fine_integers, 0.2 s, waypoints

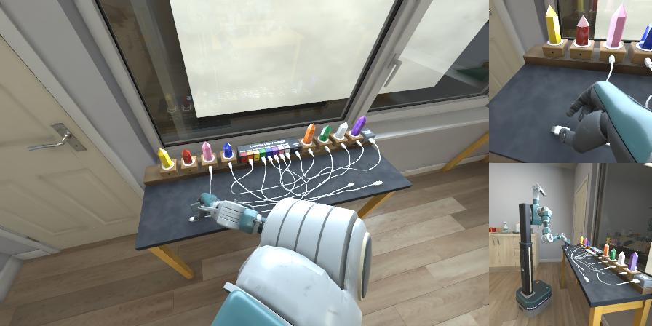R 421 -235 54, 46 42 -78, 67 -74 -1, 11, tips 15 28 124, 15 66 126, 6 44 75, -10 40 66, -21 39 60. Base. Head -58 48. Camera 93 -71 694, 36 -56 -75, -84 -54 0
42094,-23513,5412,-25723,-9798,-8944,1132,1468,2825,12402,1498,6556,12567,626,4356,7460,-975,4041,6621,-2118,3905,5960,0,0,0,-10050,8385

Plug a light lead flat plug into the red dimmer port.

42075,-23543,4285,-25237,-10435,-8941,1156,1460,2810,12401,1477,6616,12574,620,4345,7457,-978,4046,6638,-2094,3910,5985,1,-12,0,-10042,8385
